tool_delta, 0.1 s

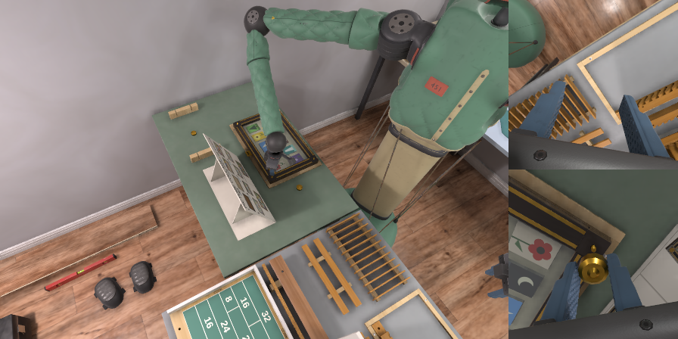R 96 1166 782, 0 100 0, -30 0 -95, 29. L 722 933 216, 0 100 0, -30 0 -95, 58. Base. Camera 1267, 0 83 56, 100 -1 0

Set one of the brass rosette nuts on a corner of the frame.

R498498501500500500494 L500501501 B500500500
